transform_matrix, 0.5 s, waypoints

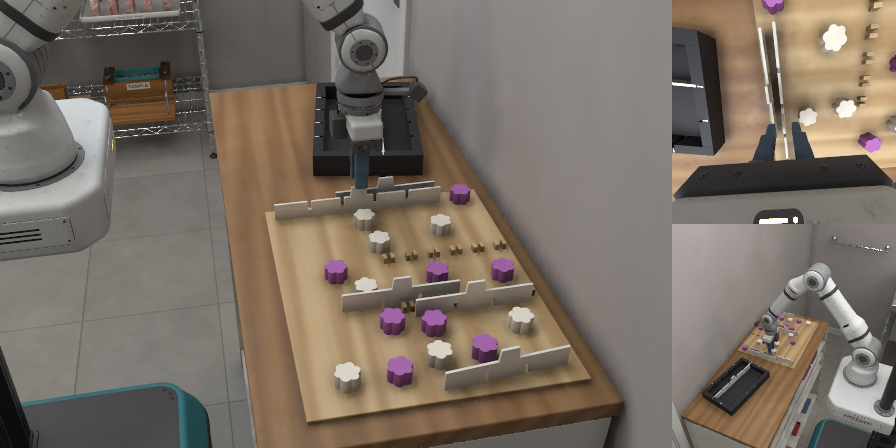R 560 -51 76, 0 0 -100, -1 -100 0, 22. Base. Camera 325 -1080 723, 15 80 -57, 98 -19 -1
matrix: 1.000 -0.011 -0.003 0.560 -0.011 -1.000 0.001 -0.051 -0.003 -0.001 -1.000 0.076; gripper: 0.022
base: 0.000 0.000 0.000

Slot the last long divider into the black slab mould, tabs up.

matrix: 1.000 -0.011 -0.003 0.560 -0.011 -1.000 0.001 -0.050 -0.003 -0.001 -1.000 0.053; gripper: 0.023
